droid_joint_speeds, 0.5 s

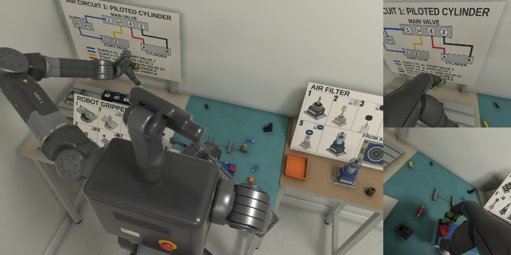R joints 22 13 -58 122 -11 -111 69, 343 -39 83, 0 0 -100, 96 -27 0, 30, tips 14 24 125, 24 69 126, 6 69 125, -10 40 59, -22 40 54. L joints -41 124 21 111 49 -24 125, 531 303 271, 29 -51 -81, -86 -50 0, 96, tips 15 12 123, 21 -106 124, 4 -106 125, -13 -107 122, -28 -104 102. Torso joints 380. Base. Camera -355 -198 1159, 61 19 -77, 30 -95 0

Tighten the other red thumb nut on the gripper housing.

[0.05, 0.11, 0.00, 0.09, 0.18, 0.13, -0.17, 0.69, 0.000, 0.000, 0.000, 0.000, 0.000, 0.000, 0.002, 0.000, 0.000, 0.001, 0.000, 0.004, 0.003, -0.003, 0.007, 0.00, 0.00, 0.00, 0.00, 0.00, 0.00, 0.00, 0.00, 0.000, 0.000, 0.000, 0.000, 0.000, 0.000, 0.000, 0.000, 0.000, 0.000, 0.000, 0.000, 0.000, 0.000, 0.000, 0.001, 0.000, 0.000, 0.000]
